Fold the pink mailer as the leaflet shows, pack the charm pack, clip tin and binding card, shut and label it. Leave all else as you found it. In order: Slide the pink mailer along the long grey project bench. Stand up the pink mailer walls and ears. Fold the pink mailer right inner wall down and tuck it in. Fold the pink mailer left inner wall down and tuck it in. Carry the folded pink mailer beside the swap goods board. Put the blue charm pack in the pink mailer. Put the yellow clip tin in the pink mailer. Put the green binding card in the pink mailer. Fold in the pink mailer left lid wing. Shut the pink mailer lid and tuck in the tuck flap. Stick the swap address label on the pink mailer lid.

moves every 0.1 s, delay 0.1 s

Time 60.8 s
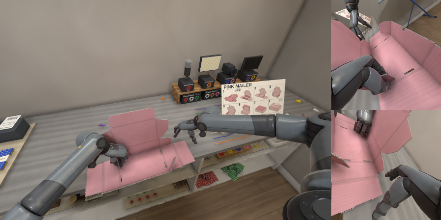C540 R526655372503600498410504544096t517488622i529605624m506606624r482606621e602566305 L445666339491599494408490462000t515467624i523453624m506452623r487451621e405607251

hold
hold
R495502503500497501500
R489504505501492503500
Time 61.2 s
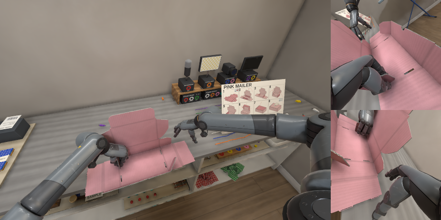C540 R525655372502600499409503542096t517488622i529605624m506606624r482606621e601567305 L445666340491599494408490462000t515467624i523453624m506452623r487451621e405607251

R484505507501488504500
R481506507502485505500
R484504504501484503500e487509508
R490501500500483499500
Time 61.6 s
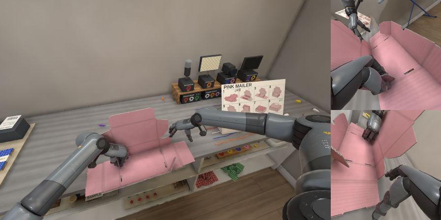C540 R518657373496600501402496522096t517488622i529605624m506606624r482606621e596572308 L445666339491599494408490462000t515467624i523453624m506452623r487451621e405607251

R497497497500483494500
R502497492499484492500
R504497486499485492500
R504498479499486494500
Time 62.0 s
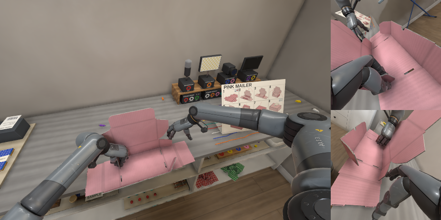C540 R519655369505600501400506498096t517488622i529605624m506606624r482606621e594571310 L445666339491599494408490462000t515467624i523453624m506452623r487451621e405607251

R503499472499489496500
R500501466499492498500
R493502466e512491492
R485501471e506494496
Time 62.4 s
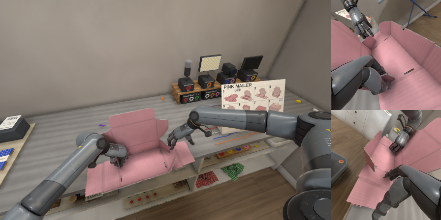C540 R519654356509600502401509486096t517488622i529605624m506605624r482606621e599567307 L445666340491599494408489462000t515467624i523453624m506452623r487451621e405608251

R474501479e498500502
R466502486m500501500e489506508
R461502494e483509512
R462502501
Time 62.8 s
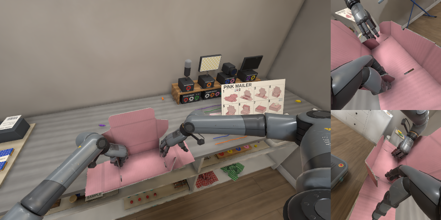C540 R507654348509600502401509486096t517488622i529605624m506606625r482606621e595569310 L445666339491599494408489462000t515467624i523453624m506452623r487451621e405608251

R469502506
R478501508
R494501504
R510501499
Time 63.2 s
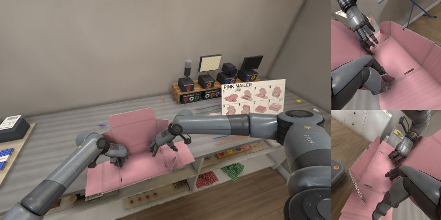C540 R498654349509600502401510486096t517488622i529605624m506606625r482606621e590572313 L445666339491599494408490462000t515467624i523453624m506452623r487451621e405607251

R528501495
R540501495
R546500503499501501500
R546499510499502502500
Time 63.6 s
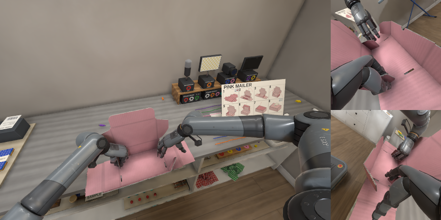C540 R513654348508600502401508487096t517488622i529605624m506606625r482606621e599567307 L445666340491599494408489462000t515467624i523453624m506452623r487451621e405607252

R545496508500505506500e524483479
R542494500500508509500e526478475
R533493495499509509500e523482475
R523495495499507507500e515487482
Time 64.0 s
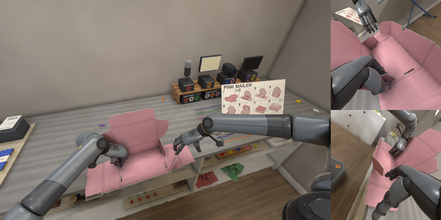C540 R530652348497600501400497496096t517488622i529605624m506606625r482606621e609560297 L445666340491599495408489462000t515467624i523453624m506452624r487451621e405608252

R512498498e508492490
R503501501499501501500
hold
hold
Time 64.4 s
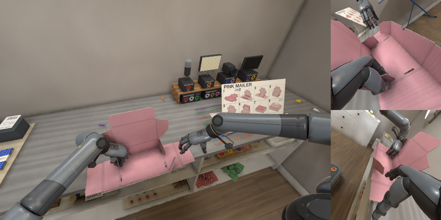C540 R533650347493600500400493500096t517488622i529605624m506606625r482606621e612558294 L445665339491599494408489462000t515467624i523453624m506452623r487451621e405607251

hold
R499501501e502507496
Re505518490
Re506522487
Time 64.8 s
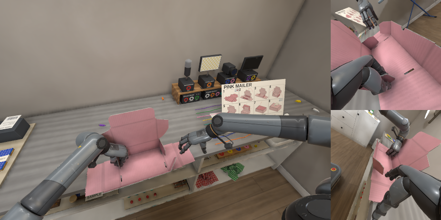C540 R533651347493600500400493500096t517488622i529605624m506606625r482606621e613562293 L445666339491599494408489462000t515467624i523453624m506452623r487451621e405607251

R500502501e504524488
R499502501e503526487
R498503500499499500500e501529487
Re500529486
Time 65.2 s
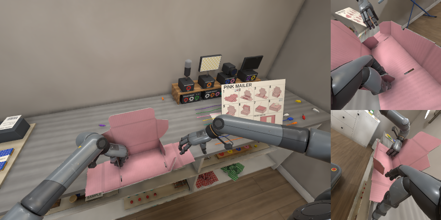C540 R533651347493600500400493499096t517488622i529605624m506606625r482606621e614573287 L445666340491599494408489462000t515467624i523453624m506452623r487451621e405607251

R499502501e498531485
Re495535483
R499502501e492538482
R499502501e488539482
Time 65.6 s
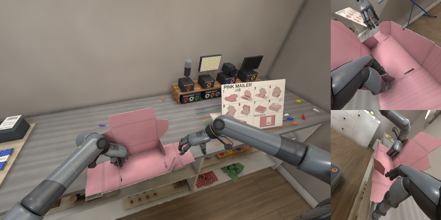C540 R533651347493600500400493500096t517488622i529605624m506606625r482606621e612587280 L445666340491599494408489462000t515467624i523453624m506452623r487451621e405607251

R499502500e484539483
R498502500e479539484
R498502501499499500500e478534487
R499502502e486519493
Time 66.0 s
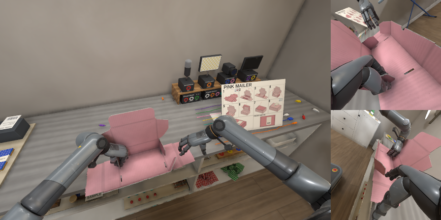C540 R533651347493600500400493500096t517488622i529605624m506606625r482606621e604603273 L445666340491599494408489462000t515467624i523453624m506452623r487451621e405607252

hold
hold
hold
R501501495500503501500 L500511497
R503501487500506504500 L500510497
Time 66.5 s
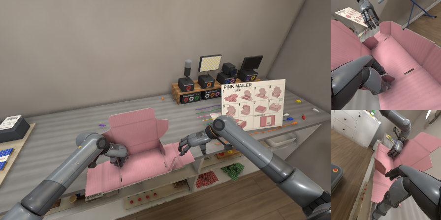C540 R533651347493600500400493500096t517488622i529605624m506606625r482606621e603605271 L445666339491599494408489462000t515467624i523453624m506452623r487451621e405607251

R506502477501509507500 L500508497
R509504471501512509500 L500506496498501499500
R513510470501512510500 L501506494498502499500
R515515472502511512500 L501506493498503499500
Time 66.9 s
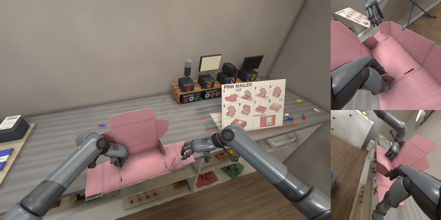C540 R536652336482598503403482514096t517488622i529605624m506606625r482606621e607605251 L445666338491599494408490463000t515467624i523453624m506452624r487451621e405607250

R516519473503511512500 L502506492499503499500
R516521474503511512500 L502506492499503499500
R512521476504511512500 L501507493
R508520478505511512500 L501508495498502499500
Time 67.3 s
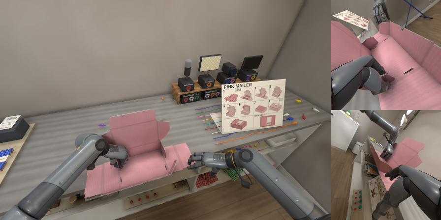C540 R542659326465593512411463528096t517488622i529605624m506606625r482606621e603606230 L446666337491599495406490466000t515467624i523453624m506452624r487451621e404608249

R504520478505510512500 L500509496498501499500
R502519479506509512500 L500511497
R501519479506509512500 L500512497
R501518481505509511500 L500513497
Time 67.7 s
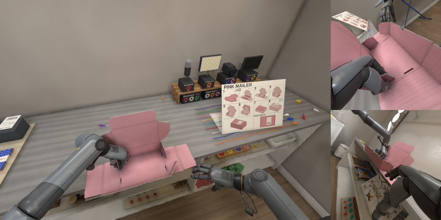C540 R543667317451583526425444536096t517488622i529605624m506606625r482606621e592609215 L446666337491599495406490467000t515467624i523453624m506452624r487451621e404608250

R500516485504508509500 L500513497498500499500
R500511490503506507500
R499506495
hold
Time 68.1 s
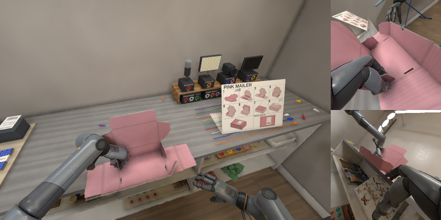C540 R543672312443574536437433540096t517488622i529605624m506606625r482606621e583611210 L446666337491599495406490467000t515467624i523453624m506452624r487451621e404608250

hold
hold
hold
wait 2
R500499501
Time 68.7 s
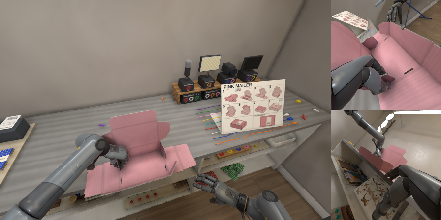C540 R543672312443574536437433540096t517488622i529605624m506606625r482606621e584611210 L446666337491599495406490467000t515467624i523453624m506452624r487451621e404608250

hold
hold
hold
R498508503502502503500
R496517504504504506500
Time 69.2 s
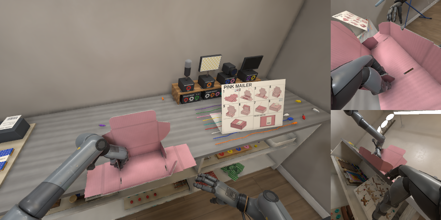C540 R543672312443574536437433540096t517488622i529605624m506606625r482606621e582611211 L446666337491599495406490467000t515467624i523453624m506452624r487451621e404608250

R494527506506505509500e483517514
R492533509508506510500e488518523
R490528519507506509500e497516530
R488519530504505506500e499514533
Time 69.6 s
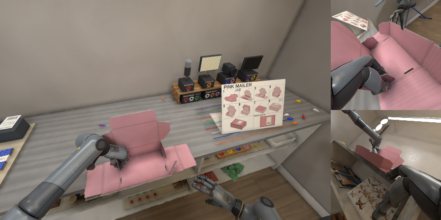C540 R540683315437561548451421537096t517488622i529605624m506606625r482606621e578619220 L446666337491599495406490467000t515467624i523453624m506452624r487451621e404608250

R487509539e499512533
R487499541499499500500e496510529
R492487532497496498500
R498476519496495497500
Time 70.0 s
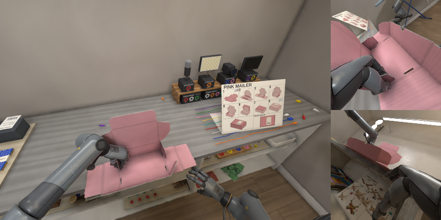C540 R534685330435558549455418536096t517488622i529605624m506606625r482606621e577623232 L446666337491599495406490467000t515467624i523453624m506452624r487451621e404608250

R503469509494493496500
R503465505493492497500
R501464503491491497500
R497463503489492497500
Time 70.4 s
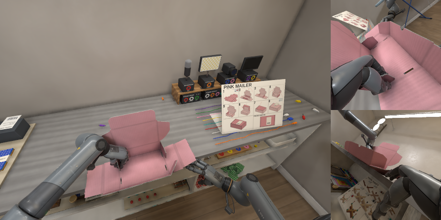C540 R535671333434565536446425538096t517488622i529605624m506606625r482606621e589617231 L446666337491600495406490466000t515467624i523453624m506452623r487451621e404608250

R492465503486494497500
R486468503484496498500e533478511
R480472502483499500500
R477477501484503502500i500503499
